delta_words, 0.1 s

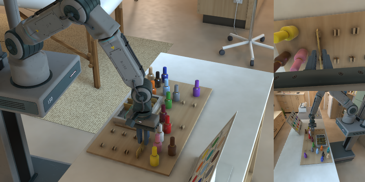R -2 992 1134, 0 100 0, -91 1 41, 14. Base. Camera 1043, -1 56 83, 100 3 0

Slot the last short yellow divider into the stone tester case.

R down 12 tipaway 0 B500500500
